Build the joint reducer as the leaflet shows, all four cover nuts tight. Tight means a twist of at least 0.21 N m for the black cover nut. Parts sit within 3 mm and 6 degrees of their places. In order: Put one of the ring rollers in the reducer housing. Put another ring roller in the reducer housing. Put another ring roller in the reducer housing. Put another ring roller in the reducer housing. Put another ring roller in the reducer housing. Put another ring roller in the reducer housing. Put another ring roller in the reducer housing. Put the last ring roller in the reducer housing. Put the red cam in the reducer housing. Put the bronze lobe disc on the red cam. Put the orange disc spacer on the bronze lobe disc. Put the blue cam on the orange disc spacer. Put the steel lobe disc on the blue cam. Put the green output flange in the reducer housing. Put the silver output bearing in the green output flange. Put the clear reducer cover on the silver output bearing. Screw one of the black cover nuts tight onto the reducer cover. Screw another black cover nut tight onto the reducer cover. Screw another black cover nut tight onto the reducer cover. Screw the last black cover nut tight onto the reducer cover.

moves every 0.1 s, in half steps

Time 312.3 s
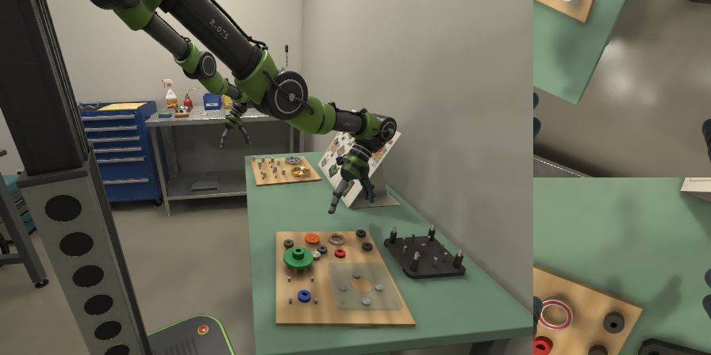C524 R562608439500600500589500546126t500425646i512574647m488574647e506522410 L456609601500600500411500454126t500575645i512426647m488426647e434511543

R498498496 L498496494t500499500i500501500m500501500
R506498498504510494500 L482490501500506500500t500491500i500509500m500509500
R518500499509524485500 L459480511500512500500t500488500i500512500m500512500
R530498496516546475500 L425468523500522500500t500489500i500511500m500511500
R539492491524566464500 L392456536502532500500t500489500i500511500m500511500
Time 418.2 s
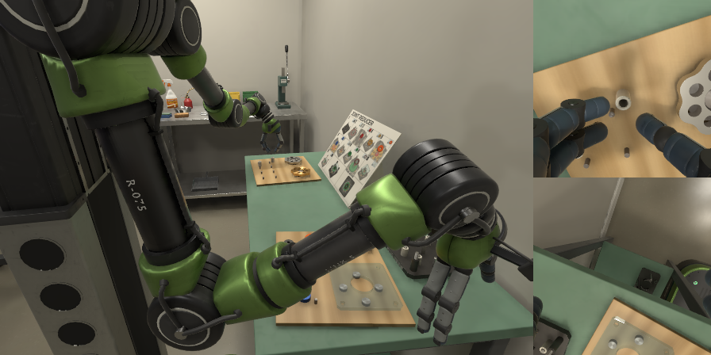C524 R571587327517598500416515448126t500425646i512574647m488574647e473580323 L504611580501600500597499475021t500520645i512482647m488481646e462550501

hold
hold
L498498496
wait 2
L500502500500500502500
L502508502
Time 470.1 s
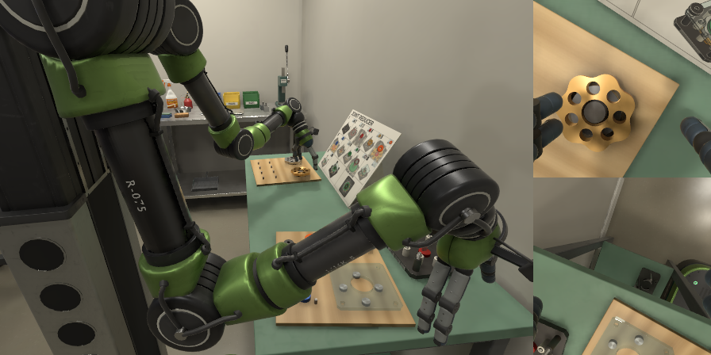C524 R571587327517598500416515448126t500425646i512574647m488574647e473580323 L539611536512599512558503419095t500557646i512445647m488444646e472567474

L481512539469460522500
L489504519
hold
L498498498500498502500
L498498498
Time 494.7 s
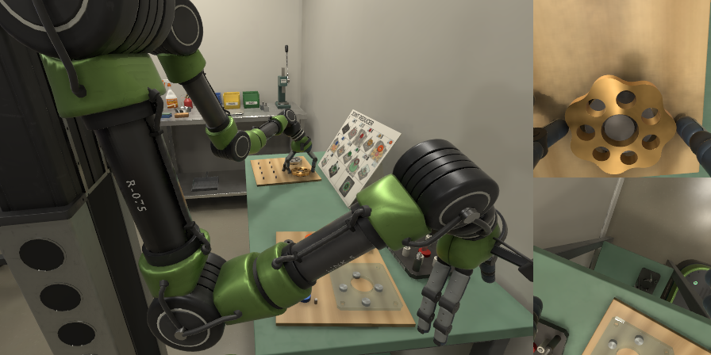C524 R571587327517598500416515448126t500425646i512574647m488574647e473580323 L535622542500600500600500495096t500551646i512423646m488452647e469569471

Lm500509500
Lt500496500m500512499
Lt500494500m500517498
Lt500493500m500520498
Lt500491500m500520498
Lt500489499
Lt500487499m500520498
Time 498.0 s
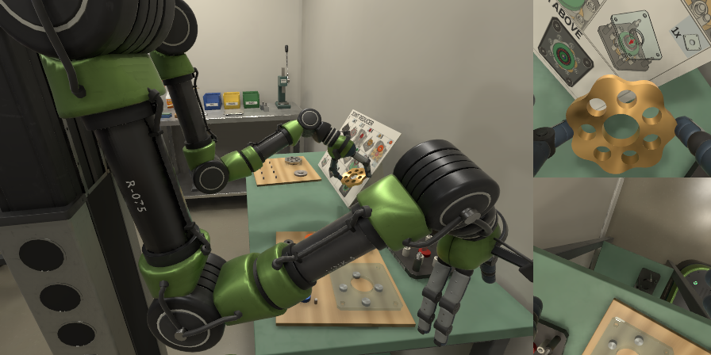C524 R571587327517598500416515448126t500425646i512574647m488574647e473580323 L572597464547587513571471436093t500550645i512423646m488456647e456580438

L568494357495534510500
L568494357495534518500
L568496357498534524500
L570500359500534528500
L570504357500534532500
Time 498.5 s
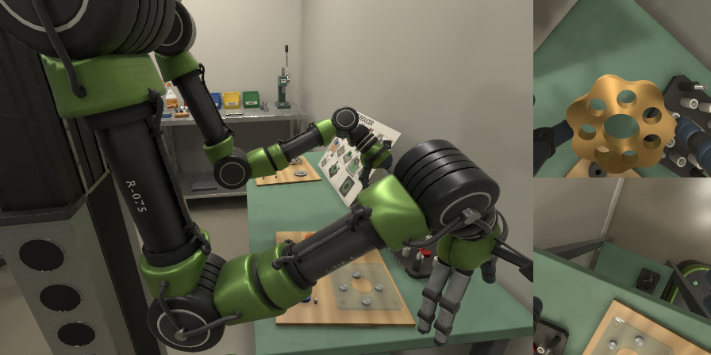C524 R571587327517598500416515448126t500425646i512574647m488574647e473580323 L587597434535594501557480420093t500550645i512423646m488456647e473576437

L570510359501534538500
L568514359503532540500
L563518367505530540500
L556524382504528536500
L542538409504522528500
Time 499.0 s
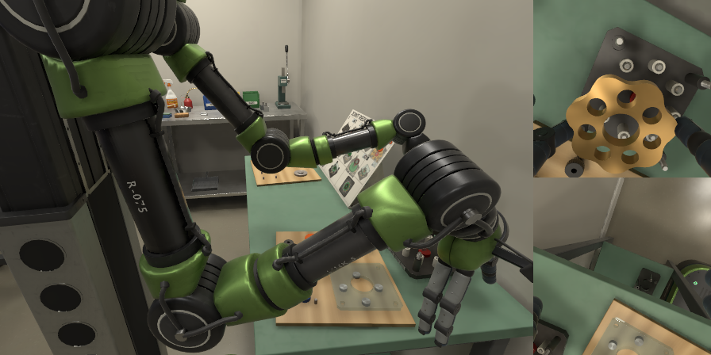C524 R571587327517598500416515448126t500425646i512574647m488574647e473580323 L600602406507600499541497409093t500550645i512423646m488456647e501561430

L528552436503514520500
L514558467501508510500
L505552488
L498536498
L496520500
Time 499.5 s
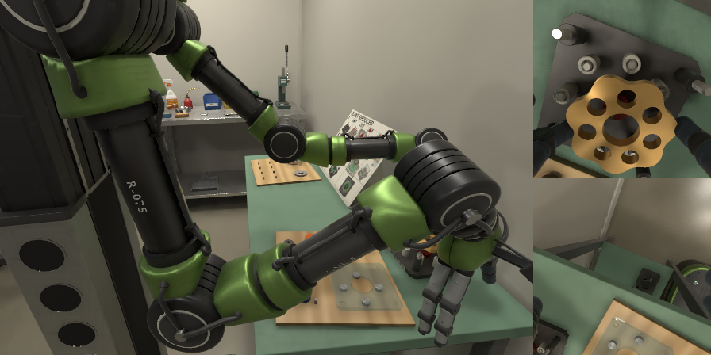C524 R571587327517598500416515448126t500425646i512574647m488574647e473580323 L603613399500600500537500407093t500550645i512423646m488456647e510553426

L496510502
hold
L498500502
hold
L498496500
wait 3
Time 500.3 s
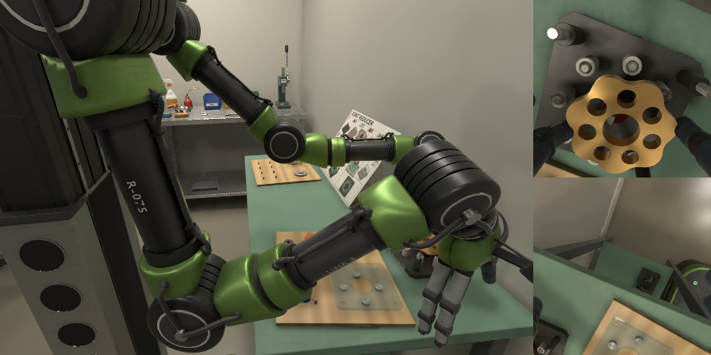C524 R571587327517598500416515448126t500425646i512574647m488574647e473580323 L603614399501600500537500407093t500550645i512423646m488456647e510553426

hold
L496496502
hold
hold
L496496502
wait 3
L496498502502498502500
L496502504
L496504506502496502500
L496504506502496502500
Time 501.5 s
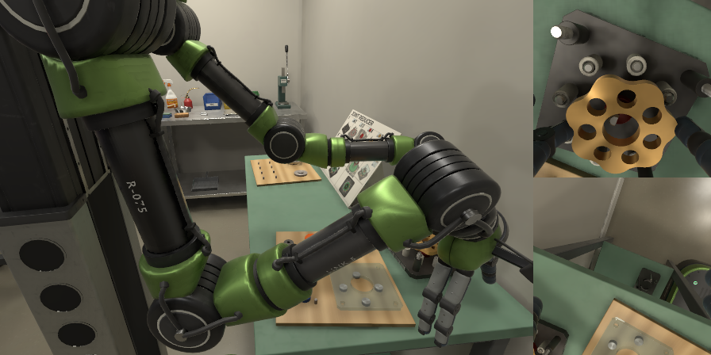C524 R571587327517598500416515448126t500425646i512574647m488574647e473580323 L603615400500600501538501407093t500550645i512423646m488456647e510553426

L496504506
L496502504
L496502502
L496502500
L496502500
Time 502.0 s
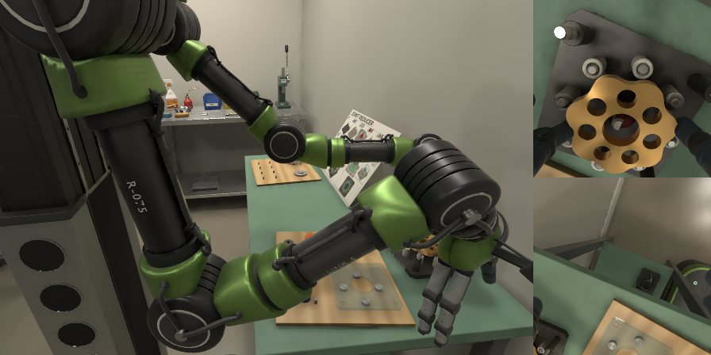C524 R571587327517598500416515448126t500425646i512574647m488574647e473580323 L603617401499600502539502408093t500550645i512423646m488456647e510553426

L498504500
L498506500
L498508502
L496508502
L496508502
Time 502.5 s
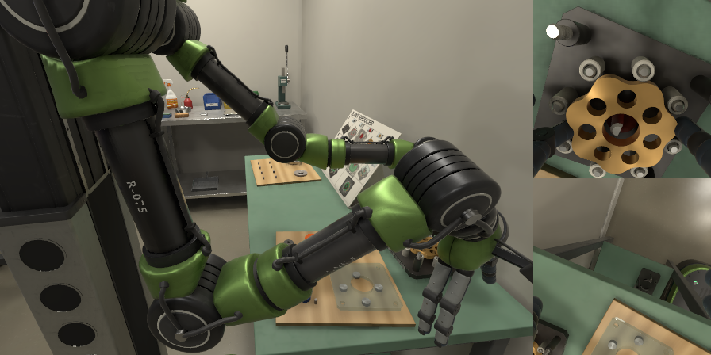C524 R571587327517598500416515448126t500425646i512574647m488574647e473580323 L603619401499600502539502408093t500550645i512423646m488456647e510553426

L496510500
L498510500
L498510500
L498508500
hold
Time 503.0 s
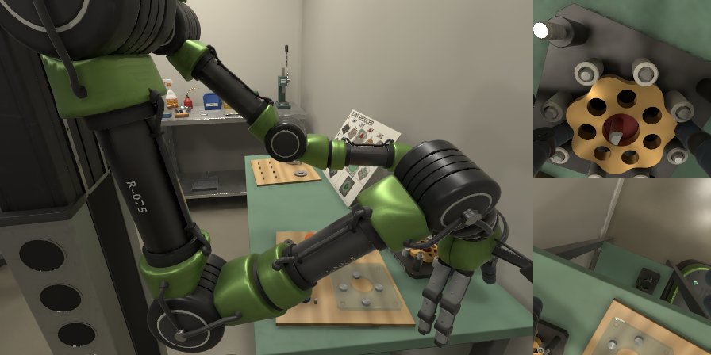C524 R571587327517598500416515448126t500425646i512574647m488574647e473580323 L603622401499600502539502408093t500550645i512423646m488456647e511552426

hold
hold
R486504525498494500500t500504500i500496500m500496500 L496498500t500499501m500504500
R474512554498490502500t500512500i500488500m500488500 Lt500499500m500501500
R458520591496482504500 L496496502t500501500m500499500
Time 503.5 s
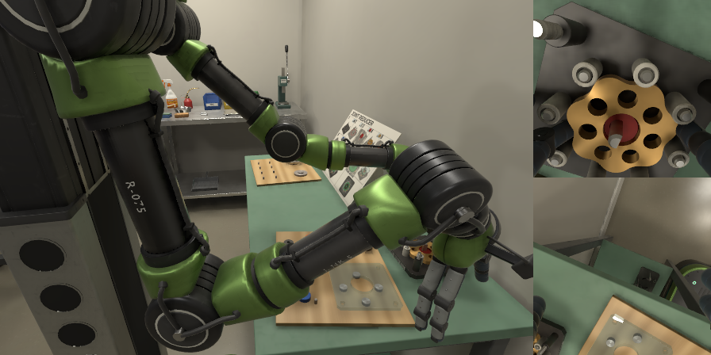C524 R570588330517599500417514446121t500430646i512568647m488568647e471580324 L603622401499600502539502408095t500551645i512423646m488456647e511552426

R446526616496476506500t500511499i500489499m500489499 L498490502t500501500m500498500
R439530633497472508500t500511500i500489500m500489500 L496480502t500502500m500497500
R437532637497472508500t500511500i500489500m500489500 L498464502t500504500m500496500
R435532639497472508500t500512500i500488500m500488500 L496444502t500513500i500501500m500483500
R435532639499472508500t500511500i500489500m500489500 L494424506i500502500
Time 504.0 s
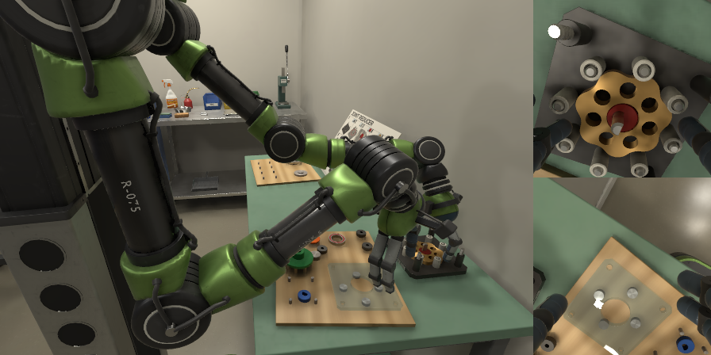C524 R558594356512599499428508431085t500448646i512550647m488550647e465581325 L603617401499600501539502408104t500557645i512424646m488449648e510553426

R435532637499470508500t500511500i500488500m500488500 L481420537t500508500m500488499
R435532637499470508500t500512500i500488500m500488500 L463424577500498498500i500501500
R435532639501470508500t500503500i500499500m500499500 L446440616500494496500
R436532641500472506500t500508499i500494499m500494499 L436454641500490496500i500501501
R436532641501472508500t500503500i500497500m500497500 L430462651500486494500i500503501
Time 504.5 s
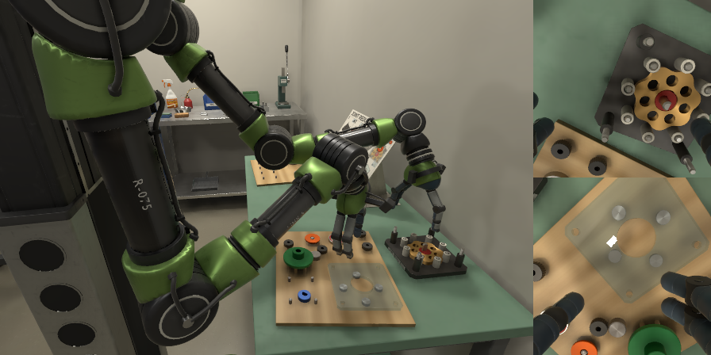C524 R545601385506600499444503417061t500461646i512539647m488539647e465581327 L596603417502600501542500409117t500565645i512426646m488437647e502561433

R437534639501470508500t500505500i500495500m500495500 L431466655499484492500i500505500
R437536637501470508500t500507499i500495500m500495500 L431468655501482490500i500507500
R441540630501472508500t500518496i500487498m500487498 L429472655503480490500i500507500
R451540606502478506500t500504500i500496500m500496500 L429478655503476488500i500505500
R465536573502484504500t500494501i500502500m500502500 L427482655503474488500
